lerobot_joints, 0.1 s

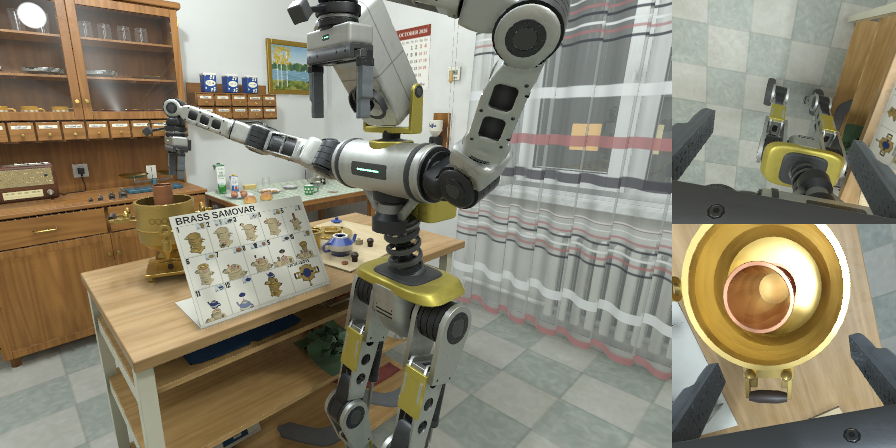R joints 124 77 -100 42 80 -106 -35, 345 -690 335, 10 0 -100, -4 -100 0, 104. L joints 158 33 -112 93 146 -107 58, 307 148 528, 0 0 -100, 0 -100 0, 110. Torso joints 465. Base. Camera 715 679 524, -58 -77 -27, -80 60 -1
{"right_j1.pos": 123.7, "right_j2.pos": 76.9, "right_j3.pos": -99.6, "right_j4.pos": 41.9, "right_j5.pos": 80.3, "right_j6.pos": -106.4, "right_j7.pos": -34.6, "right_grip.pos": 94, "left_j1.pos": 158.2, "left_j2.pos": 33.3, "left_j3.pos": -111.6, "left_j4.pos": 93.3, "left_j5.pos": 146.2, "left_j6.pos": -107.0, "left_j7.pos": 57.6, "left_grip.pos": 100, "t1.pos": 465.4, "forward.pos": 0.0, "left.pos": 0.0, "turn_left.pos": 0.0}

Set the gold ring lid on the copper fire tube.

{"right_j1.pos": 121.2, "right_j2.pos": 78.2, "right_j3.pos": -99.4, "right_j4.pos": 41.8, "right_j5.pos": 80.3, "right_j6.pos": -107.0, "right_j7.pos": -54.8, "right_grip.pos": 94, "left_j1.pos": 158.2, "left_j2.pos": 33.3, "left_j3.pos": -111.6, "left_j4.pos": 93.3, "left_j5.pos": 146.2, "left_j6.pos": -107.0, "left_j7.pos": 57.6, "left_grip.pos": 100, "t1.pos": 465.4, "forward.pos": -0.2, "left.pos": 0.0, "turn_left.pos": 0.0}
